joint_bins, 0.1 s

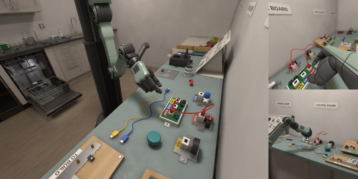R joints 4 8 129 3 -80 55, 648 17 133, 50 50 -70, 73 -68 4, 21, tips 19 28 148, 20 85 150, 8 52 89, -13 48 79. Torso joints 612. Base. Camera 1008 -336 459, -72 42 -56, 54 84 -6

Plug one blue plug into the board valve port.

133 128 130 142 123 115 47 128 128 128 128 128 128 128 128 128 128 128 128 128 128 128 128
